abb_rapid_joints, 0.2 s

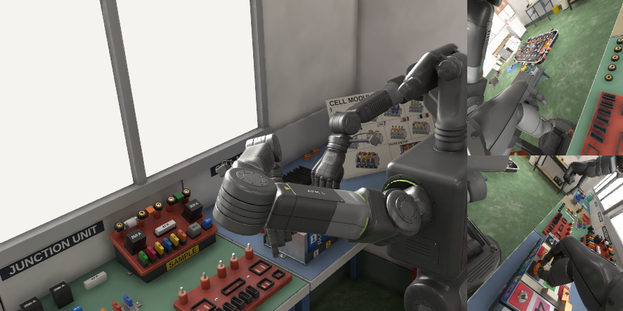R joints 112 38 -110 118 118 -43 -30, 339 -25 988, 0 0 -100, -12 99 0, 0, tips 15 35 125, 16 57 125, 6 44 74, -10 40 66, -21 39 59. L joints 141 61 -130 127 125 -115 -155, 246 332 1054, 0 0 -100, 83 -56 0, 20, tips 15 -22 124, 15 -71 126, 7 -43 74, -10 -40 66, -22 -39 59. Torso joints 288. Base. Camera -412 1020 1724, 68 -61 -41, -69 -72 -8
T_ROB_R: MoveAbsJ [111.8,37.9,-109.6,118.2,118.4,-42.7,-30.2], vmax, fine, tool0;
T_ROB_R: g_MoveTo 0.3;
T_ROB_R: Set_thumb [14.6,35.0,124.6];
T_ROB_R: Set_index [16.3,56.7,125.1];
T_ROB_R: Set_middle [6.5,43.8,74.3];
T_ROB_R: Set_ring [-9.7,40.3,65.7];
T_ROB_R: Set_little [-21.4,38.9,59.3];
T_ROB_L: MoveAbsJ [141.2,60.8,-129.5,127.3,125.3,-115.2,-155.2], vmax, fine, tool0;
T_ROB_L: g_MoveTo 20.1;
T_ROB_L: Set_thumb [15.2,-22.3,124.4];
T_ROB_L: Set_index [15.3,-71.4,125.7];
T_ROB_L: Set_middle [6.6,-43.5,73.8];
T_ROB_L: Set_ring [-10.1,-40.4,66.4];
T_ROB_L: Set_little [-21.6,-38.7,59.4];
Set_torso [288.0];
Set_base [0.0,0.0,0.0];

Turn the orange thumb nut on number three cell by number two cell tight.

T_ROB_R: MoveAbsJ [122.2,36.3,-121.5,125.3,102.6,-30.1,1.0], vmax, fine, tool0;
T_ROB_R: g_MoveTo 2.3;
T_ROB_R: Set_thumb [15.3,35.0,124.9];
T_ROB_R: Set_index [14.3,61.6,126.1];
T_ROB_R: Set_ring [-9.8,40.4,65.8];
T_ROB_R: Set_little [-21.0,38.9,59.2];
T_ROB_L: MoveAbsJ [141.3,60.7,-129.5,127.2,125.4,-115.3,-155.2], vmax, fine, tool0;
T_ROB_L: g_MoveTo 20.2;
T_ROB_L: Set_thumb [15.3,-22.4,124.5];
T_ROB_L: Set_index [15.3,-71.8,125.8];
T_ROB_L: Set_middle [6.5,-43.4,73.9];
T_ROB_L: Set_ring [-10.1,-40.5,66.4];
T_ROB_L: Set_little [-21.1,-38.8,58.8];
Set_base [-0.1,0.0,0.0];
